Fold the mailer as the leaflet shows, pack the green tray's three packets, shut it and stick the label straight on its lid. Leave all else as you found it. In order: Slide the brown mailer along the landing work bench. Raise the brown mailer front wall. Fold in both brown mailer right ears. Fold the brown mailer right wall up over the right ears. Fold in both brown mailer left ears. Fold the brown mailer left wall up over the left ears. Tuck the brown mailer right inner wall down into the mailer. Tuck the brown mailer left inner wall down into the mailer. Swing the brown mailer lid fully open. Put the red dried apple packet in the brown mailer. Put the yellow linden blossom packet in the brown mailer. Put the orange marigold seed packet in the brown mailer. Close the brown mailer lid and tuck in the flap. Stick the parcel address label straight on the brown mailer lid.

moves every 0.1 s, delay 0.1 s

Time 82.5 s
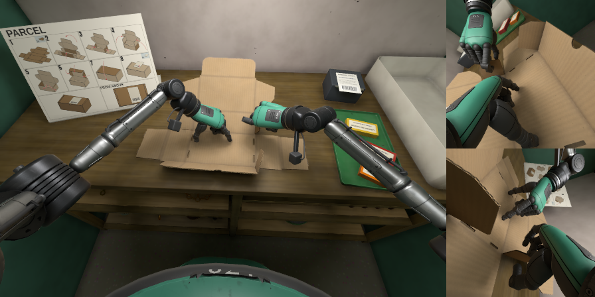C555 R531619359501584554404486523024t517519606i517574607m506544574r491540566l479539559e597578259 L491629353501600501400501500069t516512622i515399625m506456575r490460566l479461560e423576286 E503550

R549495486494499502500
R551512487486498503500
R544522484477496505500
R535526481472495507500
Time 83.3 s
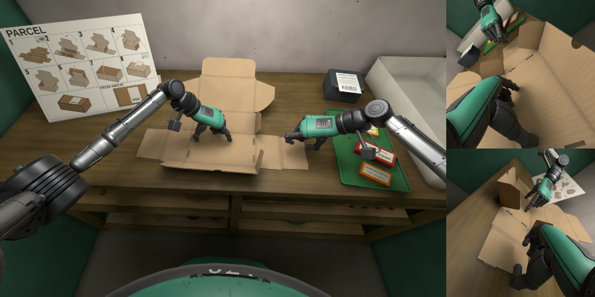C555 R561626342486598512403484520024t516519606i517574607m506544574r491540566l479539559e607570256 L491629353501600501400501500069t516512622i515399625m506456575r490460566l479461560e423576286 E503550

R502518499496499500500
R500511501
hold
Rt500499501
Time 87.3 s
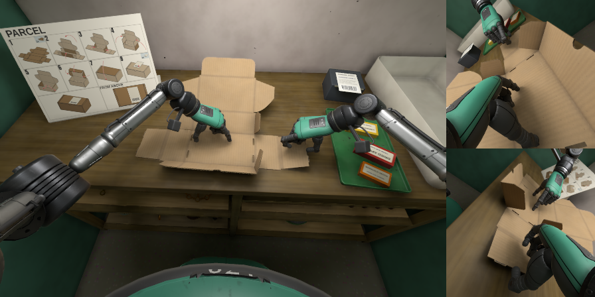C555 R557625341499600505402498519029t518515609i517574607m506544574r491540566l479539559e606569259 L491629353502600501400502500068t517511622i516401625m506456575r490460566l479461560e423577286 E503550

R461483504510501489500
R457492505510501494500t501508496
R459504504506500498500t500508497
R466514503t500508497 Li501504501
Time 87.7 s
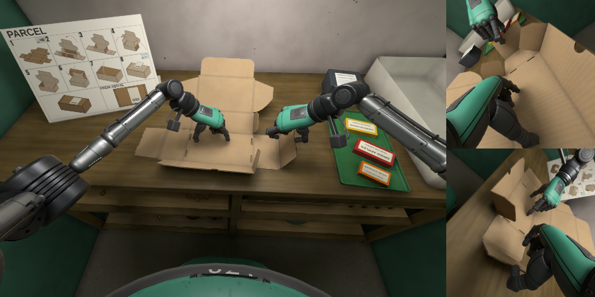C554 R545615344515597517403511522025t520519606i517574607m506544574r491540566l479539559e606567263 L491629354502600501400502499065t517510622i514404626m506456575r490460566l479461560e423577286 E503550

R482519503
R496516502t502498502 Li502504501
Rt501493504
Rt500493503 Li501504501
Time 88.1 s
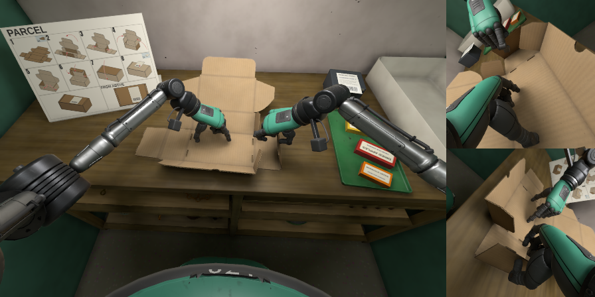C555 R539619343515597517403511522019t520524604i517574607m506544574r491540566l479539559e602570265 L491629353502600501400502499065t518509622i515403626m506456575r490460566l479461560e424576286 E503550

Rt499495502
Rt498496502 Li500502500
R498500502
Li500501500
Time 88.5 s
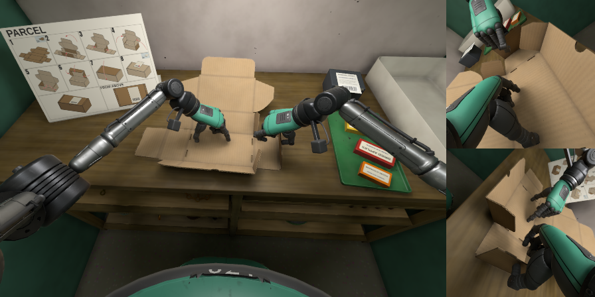C555 R539619343514597518403510522026t519518607i517574607m506544574r491540566l479539559e603570264 L491629353502600501400502499065t518509622i516403626m506456575r490460566l479461560e423577286 E503550

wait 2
Rt499501499 Lt500499500
Li501502500
R500501501t500501499
Li501502501
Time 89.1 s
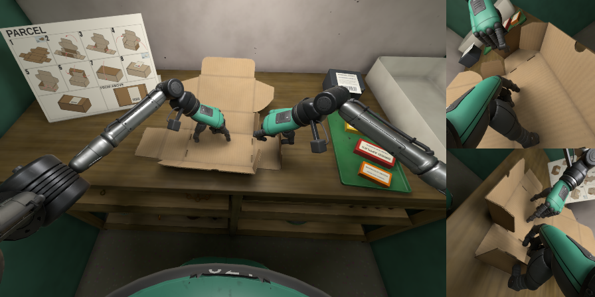C555 R538619343514597518403510522026t518518606i517574607m506544574r491540566l479539559e602570264 L491629353502600501400502499065t518509622i515403626m506456575r490460566l479461560e423577286 E503550

Rt501501500 Li501504502
hold
Li500503501
Lt499499501i500502500
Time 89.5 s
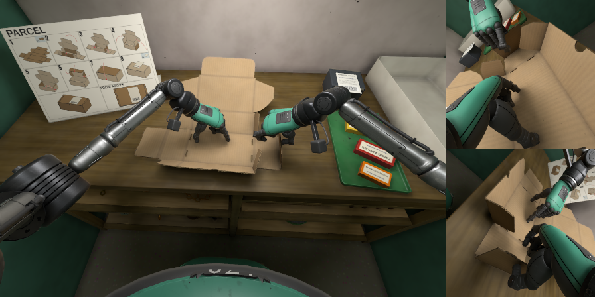C555 R538619343514597518403510522025t518519606i517574607m506544574r491540566l479539559e602570264 L491629353502600501400502499065t518509622i516403626m506456575r490460566l479461560e423577286 E503550

Li500500499
R496502502500501500500t498500500i500495500 Li500498499
R489505502 Li500497499
R485507502500501500500i501495500 Lt499499500
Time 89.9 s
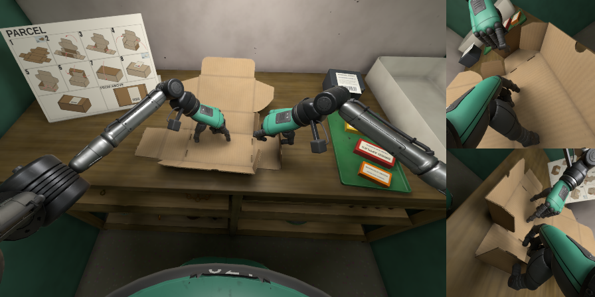C555 R538619343514597518403510522024t518519606i516573608m506544574r491540566l479539559e602570264 L491629353502600501400502499065t518509623i515403626m506456575r490460566l479461560e423577286 E503550

R486507502i501495500
R492505502i501495500 Li500499500
R498503501i501495500 Li501499500
R503502501i500495500
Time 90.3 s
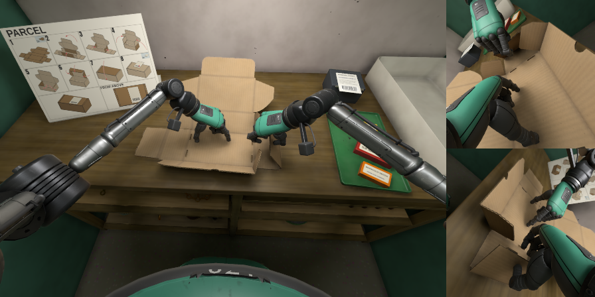C555 R533621343514597518403510523022t516519606i518567608m506544574r491540566l479539559e599572266 L491629353501600501400501499064t518509623i515402626m506456575r490460566l479461560e423576286 E503550

R504502501i500495500 Li501500500
R506500500i500495500
R511497500i501495500
R516496499i501495500
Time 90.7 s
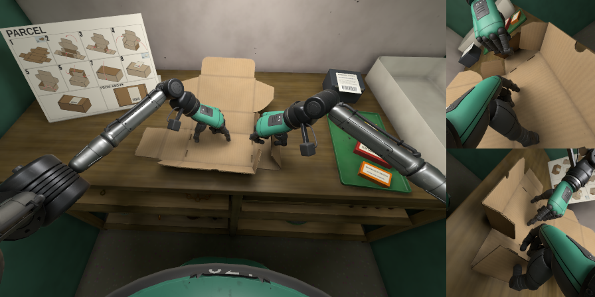C555 R534621343514597518403510523018t516519606i518560608m506544574r491540566l479539559e600572265 L491629353502600501400502499065t518509623i516402626m506456575r490460566l479461560e423576286 E503550

R519495499i501495500
R520496499i500495500
R519498500i500495500 Li500501500
R513500500t500503500i500499499m500500499
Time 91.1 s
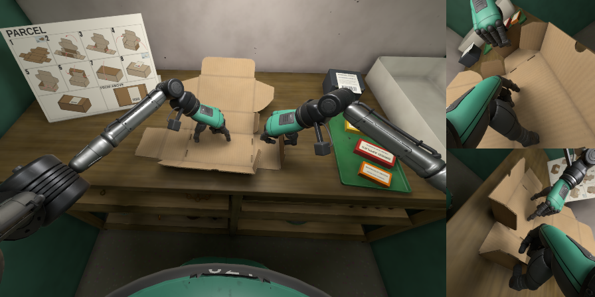C555 R541619342514597518403510523015t516519606i519554608m506544574r491540566l479539559e605570262 L491629353502600501400502499065t518509623i516402626m506456575r490460566l479461560e423576286 E503550

R506501501t500509498i501495496m500500497r499501498l500500498
Rt501513497i502492494r500500497l501500497 Li500502501
Rt501512497i502491495m500500497r500500497
Rt501510498i501492497m500500497r500500497l501501497
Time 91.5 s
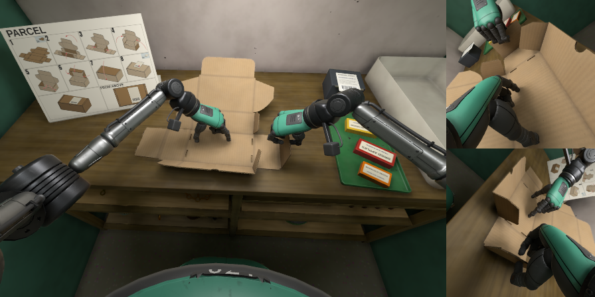C555 R545619341514597518403510523008t516524606i520550606m506544572r490540564l479539558e606569260 L491629353502600501400502499065t518509623i515402625m506456575r490460566l479461560e423576286 E503550

Rt501509498i501491497m500500497r500500497 Li501502500
Rt501509496i502490495m500500497r500500497l500500498
Ri502489493m500500497r500500497l500500498
R501500503m500500497l500500498
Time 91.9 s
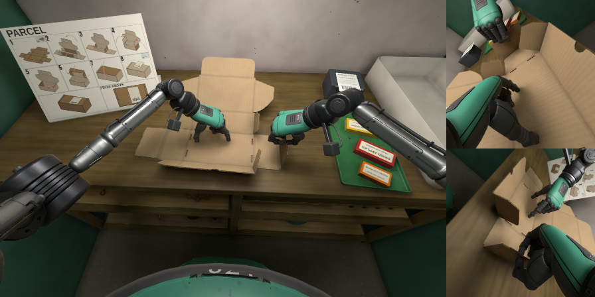C555 R544619341514597518403510523000t517533607i520547606m506544568r490540560l479540555e606569261 L491629353502600501400502499065t518509623i515403625m506456575r490460566l479461560e423577286 E503550

R501493503499500499500m500500497r500501498l500501498 Li501503501
R499483503498499498500 Li501504501
R493474503497498497500m500501498r500501498l500501499
R486470504497499496500 Li501504501
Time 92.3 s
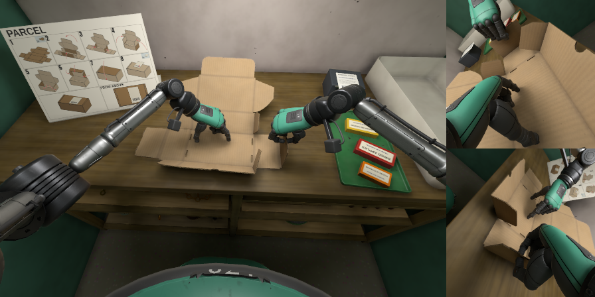C555 R544616341515597517403511522000t517533607i520548607m507544565r491541558l479540552e606568262 L491629353502600501400502499065t518509623i515403625m506456575r490460566l479461560e423576286 E503550

R476472504497500495500
R468477505498501494500m500501499r499501499l500501499 Li501505501
R463482506498501493500
R462486506499501494500
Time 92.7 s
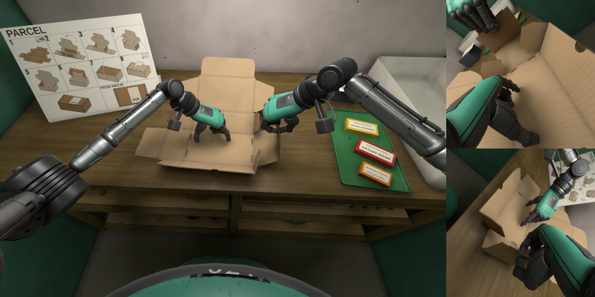C555 R536605342521597514404518521000t517534607i520548607m507545563r490541556l478541552e601566270 L491629353502600501400502499065t518509623i516403626m506456575r490460566l479461560e423577286 E503550

R460490506499501495500e473496526
R460496506 Li501506501
R460502506500500498500i503488490r500501500 Li501506502
R462507506500500499500
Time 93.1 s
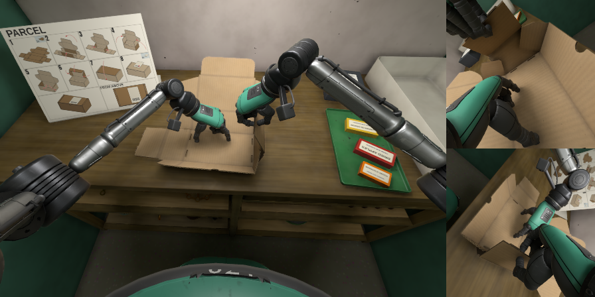C555 R522600344528595512406525522000t517534607i520548608m507545563r490542556l478542551e589565281 L491629353502600501400502499065t518510623i515403626m506456575r490460566l479461560e423577286 E503550

R468509505
R476509504 Li501505501
R487506503 Li501504500
R496502502t501506496i503486488 Lt498499500i501503500
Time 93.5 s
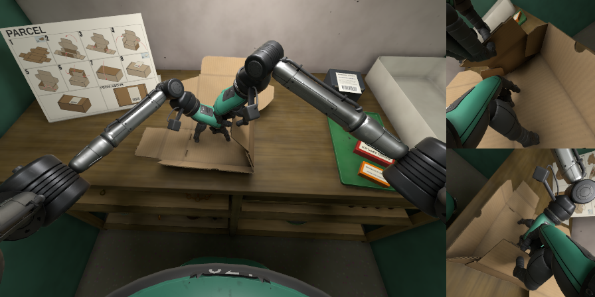C555 R507603345530595512406527521000t517534607i519549608m507545563r490543556l478542551e579566286 L491629353502600501400502499065t518510623i515404626m506456575r490460566l479461560e423577286 E503550

R509498501 Li501502500
R523495499500500503500
R539494498501499506500
R549496497501499509500
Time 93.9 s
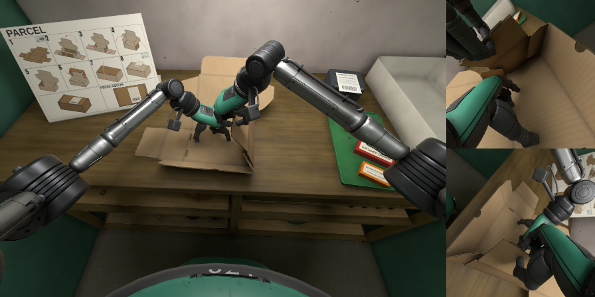C555 R508602345529595512406526521000t517534606i520549608m507545563r490543556l478542551e582566285 L491629353502600501400502499065t518510622i515403626m506456575r490460566l479461560e423577286 E503550

R547500497501499511500 Li501504501
R537504498501498511500
R521504500501498507500 Li501505501
hold
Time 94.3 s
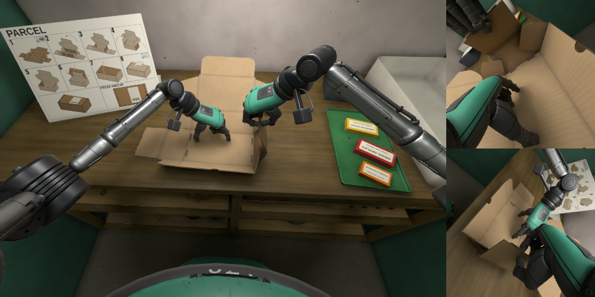C555 R525600343517597515403514520000t517534606i520548608m507545563r490543556l478542551e596567274 L491629353502600501400502499065t518510622i515403626m506456575r490460566l479461560e423577286 E503550

R501502502500500501500
hold
Li501506501
Ri503487488 Lt498498500
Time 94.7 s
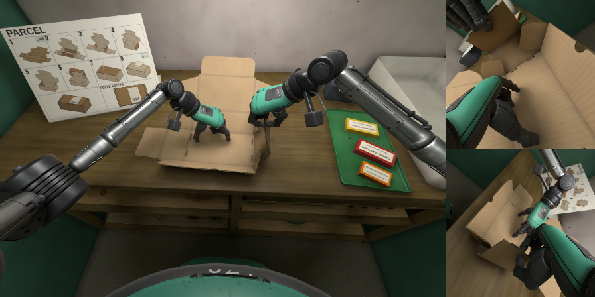C555 R528601343512598516402509519000t517534607i520548607m507545563r490543556l478542551e598567272 L491629353502600501400502499065t518510622i515403626m506456575r490460566l479461560e423577286 E503550

Rt501505498i502490493
R500502502t501502503i500498504m499497509 Li501506502
Rt500483516i498522518m498504537r500499502l501499501
Rt494464517i500545518m498534557r500498506
Rt498459511i503547511m496559550r500499505l500499504 Li502505501
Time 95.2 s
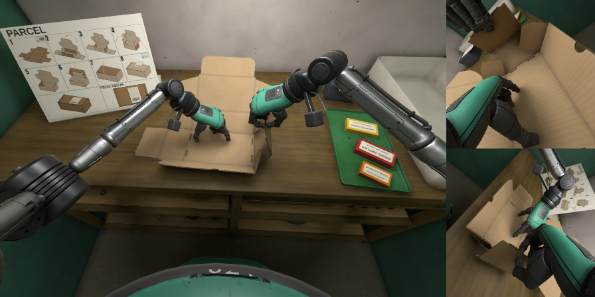C555 R528601343512598516402509519000t518531613i519551615m507542576r490542556l478542551e599567272 L491629353502600501400502499065t518510622i515403626m506456575r490460566l479461560e423577286 E503550

Rt501473502i505532500r500499507l501498506
Rt502487499i504515498m503528505 Li502504501
Rt500494499i502508499m503513500r500499503l500500503 Li502503501
Ri501505499r500500502l500500502
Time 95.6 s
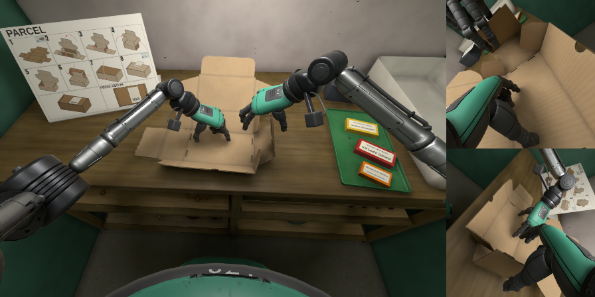C555 R528601343512598516402509519094t516491624i523601626m504599626r490540564l479539557e599567272 L491629353502600501400502499065t518510622i516403626m506456575r490460566l479461560e423577285 E503550

Rl500500502 Li501502500
hold
Li501501500
hold
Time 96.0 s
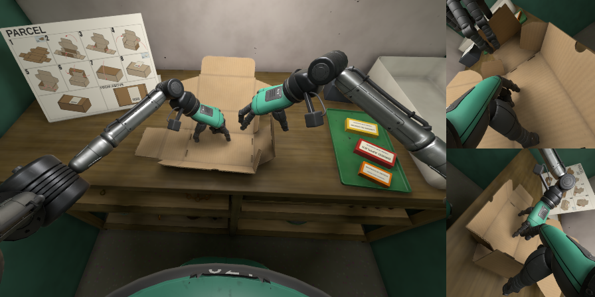C555 R528601343512598516402509519096t515488623i524605624m506606626r490540566l479539559e599567272 L491629353502600501400502498065t518509622i516403626m506456575r490460566l479461560e423577285 E503550

hold
Lt497499501i501502501
hold
Lt497499500
hold
Li501501500
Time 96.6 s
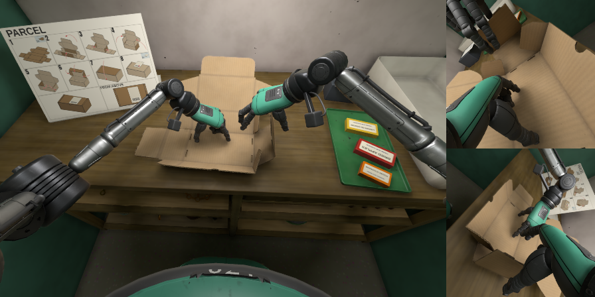C555 R528601343512598516402509519096t515488623i524605624m506606626r490540566l479539559e599567272 L491629353502600501400502498064t518509623i516403626m506456575r490460566l479461560e423577286 E503550

Li501500500
hold
Li501500500
hold
hold
Li501500500
hold
Lt497499500
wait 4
Li501501500
Lt496499500
hold
Li500502501
Li501503501
hold
hold
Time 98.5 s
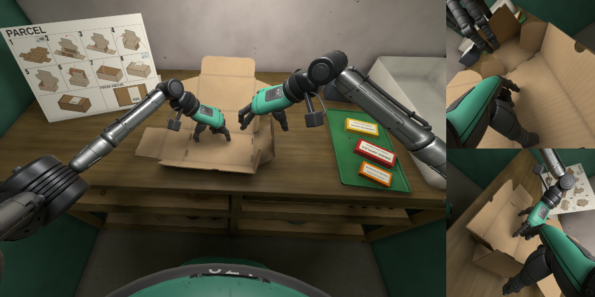C555 R528601343512598516402509519096t515488623i524605624m506606626r490540566l479539559e599567272 L491629353502600500400502498065t517509622i515403626m506456575r490460566l479461560e423577286 E503550

Li501503501
hold
hold
Li501503501
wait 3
Li501502500
hold
Li502501500
hold
Lt496498501
Li501502501
hold
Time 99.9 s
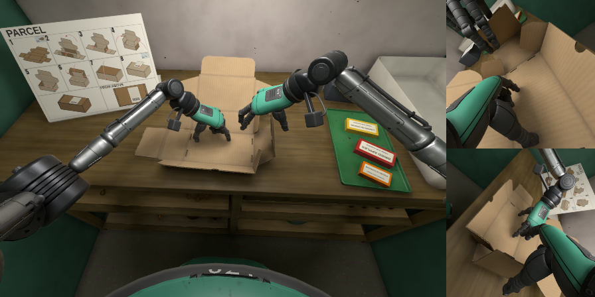C555 R528601343512598516402509519096t515488623i524605624m506606626r490540566l479539559e599567272 L491629353502600500400502498065t517509622i515402625m506456575r490460566l479461560e423577285 E503550

Li501503501
Lt495499500
Li501502500
hold
hold
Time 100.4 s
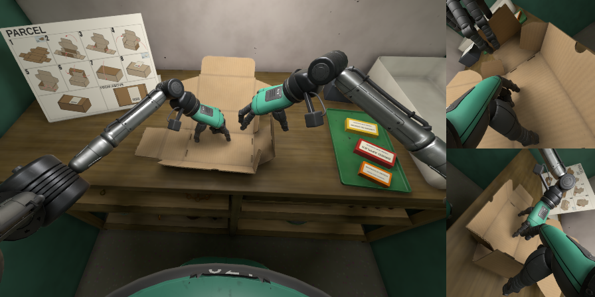C555 R528601343512598516402509519096t515488623i524605624m506606626r490540566l479539559e599567272 L491629353502600500400502498065t517509623i515403626m506456575r490460566l479461560e423577286 E503550

hold
Li501503501
Li502504501
hold
Li502504501
Li502505502
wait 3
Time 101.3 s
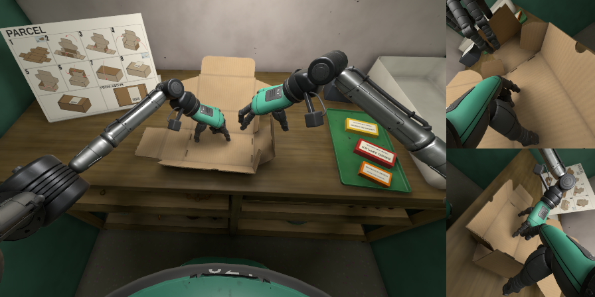C555 R528601343512598516402509519096t515488623i524605624m506606626r490540566l479539559e599567272 L491629353502600500400502498064t517509623i516403626m506456575r490460566l479461560e423577286 E503550

R502493501t500505501i500497501m500499499 L498500499t495495502i501506502
R503484501500501500500t500511501i500491501m500494499 L497487499t498486502i500506500
R501474502499504501500t500515501i500486501m501489500 L493479497t501485497i500508498
R496471501498507502500t500513500i500488500m501487500 L488478495t502489495i499502498
R487478501497511504500t500512500i500490499m500487500 L483482493500500500500t501492489i499499497
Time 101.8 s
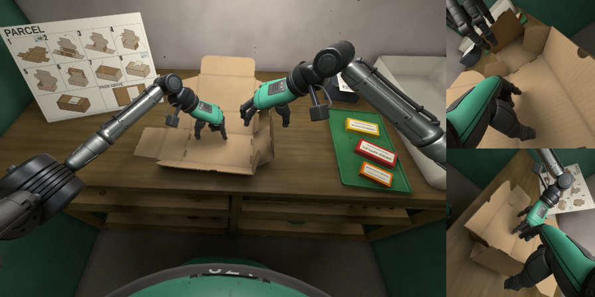C555 R529595342512598515403509521084t515498624i523596626m506600625r490540566l479539559e599565272 L490624352500600500400500499048t514497624i516411628m506456575r490460566l479461560e421575284 E503550

R479489503497515505500t500513500i500489500m500488500 L481485493500499499500t501491485i500504490
R475497505496517505500t500515500i500488500m500488500 L479490493500498498500t501489487i501510482
R474498505496517505500t500513500i500488500m500488500 L478494493500496497500t500495493i501510484
R475499504497517505500t500510500i500488500m500488500 L476498493500494495500t500497498i501507491
